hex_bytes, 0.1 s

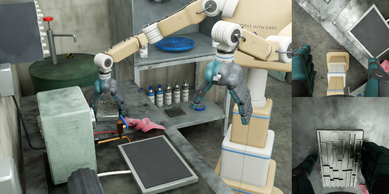R -215 812 1540, 2 100 0, 100 -2 7, 138, tips 0 -84 180, 43 80 184, 14 80 184, -14 80 184, -43 80 184. L 251 543 1022, 0 100 0, -91 0 41, 156, tips 0 97 180, 43 -93 183, 14 -93 183, -14 -93 183, -43 -93 183. Camera 837, -1 44 90, 100 2 0

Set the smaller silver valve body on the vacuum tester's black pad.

8018037EB8017E68002758008398008007C17FA8007C17FA8007C17FA8007C17FA800800800800800800000800800800800800800800800800800800800800800800
